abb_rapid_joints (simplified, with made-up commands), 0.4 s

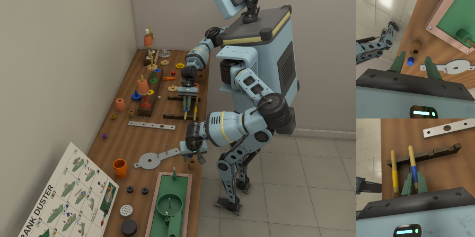R joints 89 2 -106 90 95 -34 143, 304 191 845, -28 65 -71, 91 41 1, 12. L joints 99 143 -112 127 95 -57 -74, 82 530 890, 16 -20 -97, 78 63 0, 52. Torso joints 467. Base. Camera -331 1301 1877, 40 -64 -65, -86 -51 -2
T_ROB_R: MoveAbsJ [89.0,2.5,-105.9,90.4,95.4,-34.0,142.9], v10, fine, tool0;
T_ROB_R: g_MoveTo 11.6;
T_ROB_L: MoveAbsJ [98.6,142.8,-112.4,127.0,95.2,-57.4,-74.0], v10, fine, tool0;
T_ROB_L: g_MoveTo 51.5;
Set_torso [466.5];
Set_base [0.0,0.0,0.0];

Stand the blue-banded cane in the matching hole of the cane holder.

T_ROB_R: MoveAbsJ [90.1,2.7,-105.5,91.6,95.2,-34.4,144.2], v20, fine, tool0;
T_ROB_R: g_MoveTo 0.1;
Set_base [0.1,0.2,0.0];
